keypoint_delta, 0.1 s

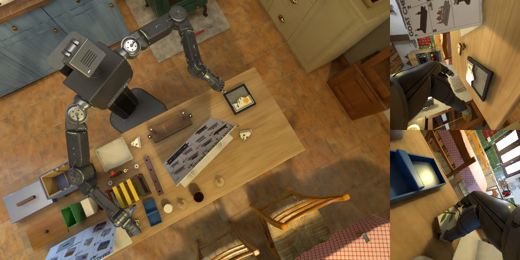R -331 1336 -327, -17 97 -14, 64 0 -77, 47, tips 13 -2 105, 12 78 107, 5 37 59, -8 33 53, -18 33 48. L 157 1212 480, 72 64 26, -34 0 94, 54, tips 12 7 104, 12 -85 105, 5 -36 62, -8 -34 55, -18 -33 50. Base. Camera 2203, 0 98 17, 100 0 0

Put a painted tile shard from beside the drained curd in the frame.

R500488501509500488491500512t500522501i501480501m500500498r500500498l501500498 L500500500501500496498500504t500500500i500501500m500500500r500500500l500499499 B500500500
